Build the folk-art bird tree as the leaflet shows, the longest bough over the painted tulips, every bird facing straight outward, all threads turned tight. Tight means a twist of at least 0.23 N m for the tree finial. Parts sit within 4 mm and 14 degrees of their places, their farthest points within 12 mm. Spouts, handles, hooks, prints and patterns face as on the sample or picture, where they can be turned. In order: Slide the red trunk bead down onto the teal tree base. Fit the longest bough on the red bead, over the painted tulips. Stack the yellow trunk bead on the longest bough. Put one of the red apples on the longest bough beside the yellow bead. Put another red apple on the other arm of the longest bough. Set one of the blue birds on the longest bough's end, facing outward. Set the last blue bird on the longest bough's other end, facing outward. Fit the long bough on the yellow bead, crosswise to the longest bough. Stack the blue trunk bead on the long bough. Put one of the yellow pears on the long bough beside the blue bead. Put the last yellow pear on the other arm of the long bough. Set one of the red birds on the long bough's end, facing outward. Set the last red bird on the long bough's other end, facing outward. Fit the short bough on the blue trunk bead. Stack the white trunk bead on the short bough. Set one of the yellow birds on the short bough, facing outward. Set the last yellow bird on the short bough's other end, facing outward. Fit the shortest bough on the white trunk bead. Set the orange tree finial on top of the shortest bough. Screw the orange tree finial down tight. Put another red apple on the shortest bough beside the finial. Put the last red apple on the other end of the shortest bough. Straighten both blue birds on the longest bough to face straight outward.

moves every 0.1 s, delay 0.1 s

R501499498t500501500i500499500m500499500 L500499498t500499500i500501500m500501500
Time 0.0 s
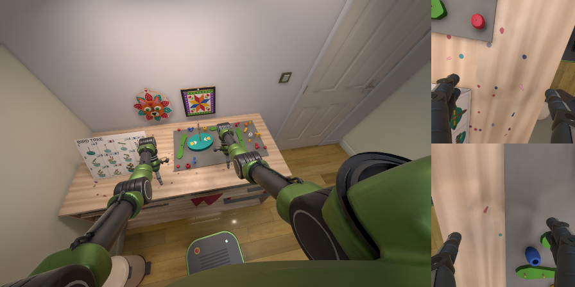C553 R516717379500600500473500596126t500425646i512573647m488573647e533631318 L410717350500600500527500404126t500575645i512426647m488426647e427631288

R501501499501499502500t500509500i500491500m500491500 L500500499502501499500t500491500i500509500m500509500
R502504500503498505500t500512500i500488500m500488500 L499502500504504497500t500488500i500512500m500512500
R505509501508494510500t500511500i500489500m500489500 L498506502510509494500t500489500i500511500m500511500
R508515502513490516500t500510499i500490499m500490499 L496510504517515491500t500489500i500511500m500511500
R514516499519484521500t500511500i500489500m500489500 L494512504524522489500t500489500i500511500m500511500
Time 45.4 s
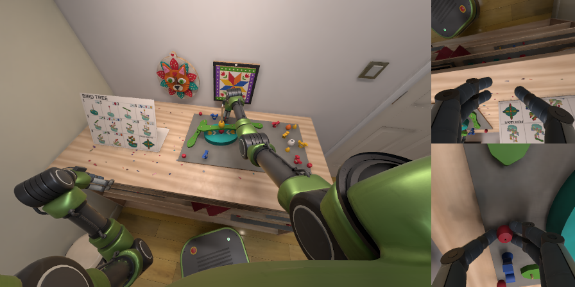C553 R515672434480598498486495401018t500483646i512518647m488518647e538616332 L386641304514594532409500541035t500526646i512475646m488475646e431656239

R502473495i500497499
R505461481500502500500
R509454465500505500500
R514452446500509500500
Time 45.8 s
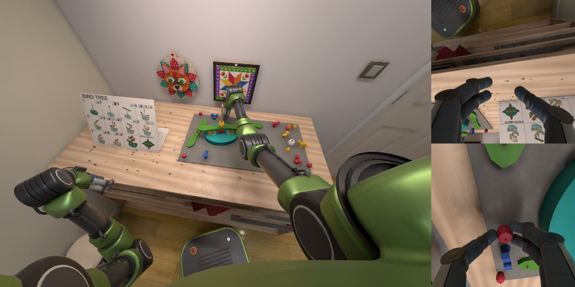C553 R516663431480598498485495401018t500483645i512518647m488518647e539621328 L386641304514594531409500541035t500526646i512475646m488475646e431656239

R517454433500513500500
R518460428499514500500m500493498
R517466430499512500500
R514477443499508500500
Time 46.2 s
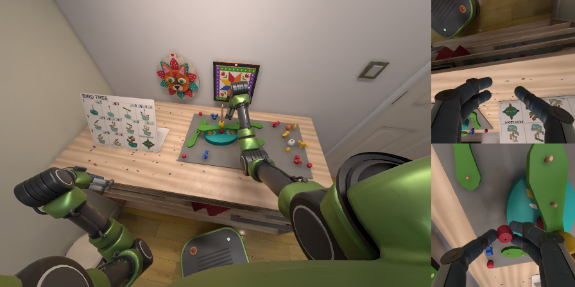C553 R522647408480598502471496404018t500483645i512518647m488517647e541634316 L386641304514594532409500541035t500526646i512475646m488475646e431656239

R510487459499505500500
R506496475
R504501487
hold
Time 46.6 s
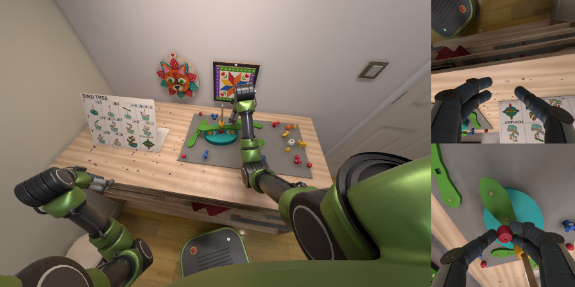C553 R525644398480598503467496406018t500483645i512518647m488517647e542639310 L386641304514594532409500541035t500526646i512475646m488475646e431656240

hold
hold
R500502498499500500500
R500504498
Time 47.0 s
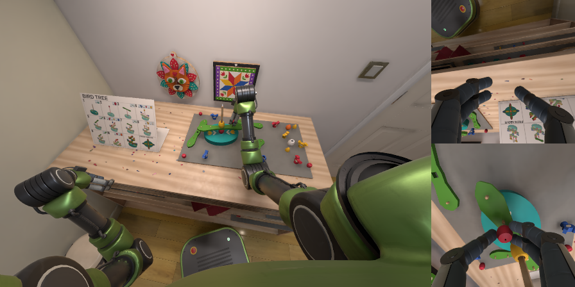C553 R525645397480598502467495406018t500483645i512517647m488517647e542639310 L386641304514594532409500541035t500526646i512475646m488475646e431656239

R501507498
R501508498
R501508498
R500507499
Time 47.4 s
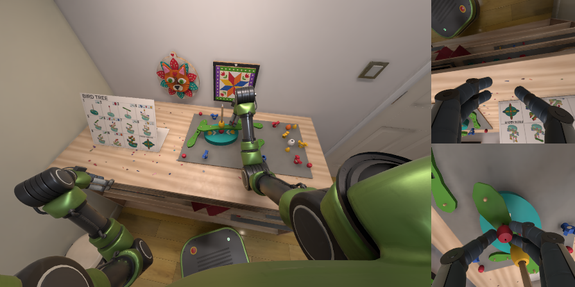C553 R525648397480598501467495406018t500483645i512517647m488517647e542640309 L386641304514594532409500541035t500526646i512475646m488475646e431656239

R500507499
R500507499
R500506499
R501505499
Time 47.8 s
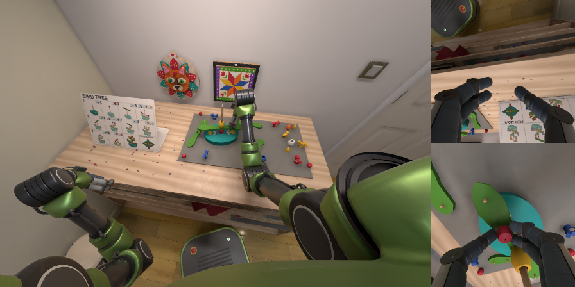C553 R525650397480598501467495406018t500483645i512517647m488517647e542641308 L386641304514594532409500541035t500526646i512475646m488475646e431656239

hold
R501501499
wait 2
R500499499t500502500i500498500m500496499
R500498499t500501500i500499500m500499500
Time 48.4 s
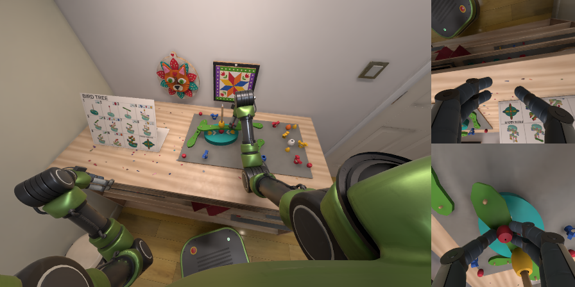C553 R525651397480598502467495406018t500483645i512517647m488517647e542641307 L386641304514594532409500541035t500526646i512475646m488475646e431656239

Rt500499500i500502500m500502500
R501497499t500497500i500503500m500503500
R501496499t500496500i500505500m500504500
R501493499t500492500i500507500m500507500
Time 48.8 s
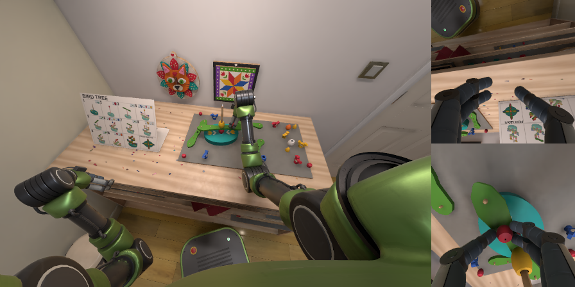C553 R525650397480598501467495406023t500480646i512520647m488520647e542641308 L386641304514594532409500541035t500526646i512475646m488475646e431656239

R503483498i500505500
R508473494m500504500
R527468483
R548471470
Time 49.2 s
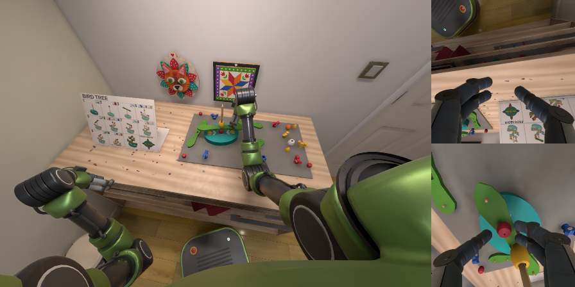C553 R526645396480598502467495406035t500473646i512525647m488526647e543640309 L386641304514594532409500541035t500526646i512475646m488475646e431656239

R565478460
R573484455
R575487453500500500500
R576489453501501500500
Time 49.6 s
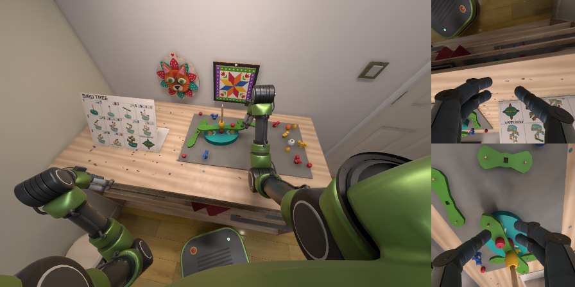C553 R546638384480598502466495406035t500473646i512525647m488526647e553644304 L386641304514594532409500541035t500526646i512475646m488475646e431656239

R576489452503504500500
R575490452504510501500
R575489451507521505500
R574490451510532509500
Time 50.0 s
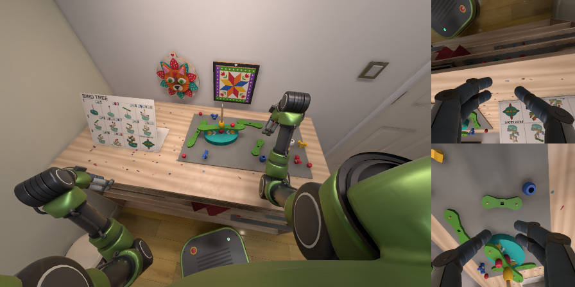C553 R571634370479598507461498408035t500473646i512525647m488526647e563647296 L386641304514594532409500541035t500526646i512475646m488475646e431656239

R572490452512540513500
R569490454513544517500
R568490455512544521500
R568491456512543523500
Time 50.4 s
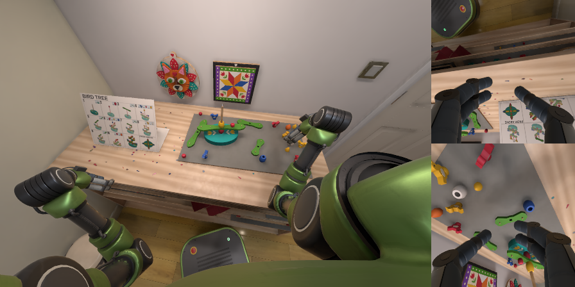C553 R597631354472590534421498438035t500473646i512525647m488526647e571651284 L386641304514594532409500541035t500526646i512475646m488475646e431656240

R568491456510537523500
R565492458509530520500
R554493465506519514500
R540494474503511508500
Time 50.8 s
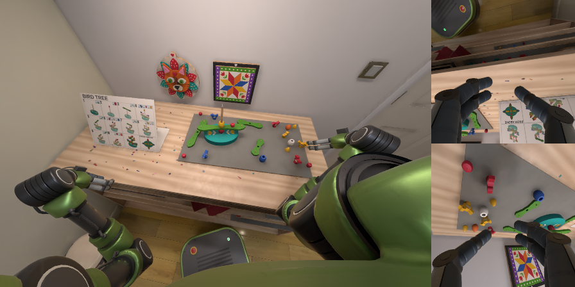C553 R616628342468579553407484467035t500473646i512525647m488526647e579651276 L386641304514594532409500541035t500526646i512475646m488475646e431656240

R524496484
R513497491
hold
R502499497
